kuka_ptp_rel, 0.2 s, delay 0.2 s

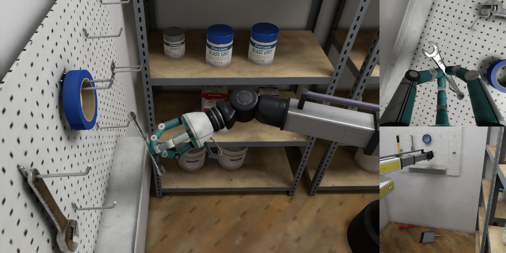R joints -70 145 170 68 -43 -60, 217 932 1220, -35 90 -26, 11 32 94, 4, tips 0 -8 142, 12 7 146, -8 2 143. Torso joints 804. Camera -313 857 1803, 72 -1 -69, -2 -100 0

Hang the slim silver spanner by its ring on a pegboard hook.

PTP_REL {A1 -0.04, A2 1.6, A3 1.6, A4 -1.26, A5 -0.56, A6 1.35}
GRIP(0.0)
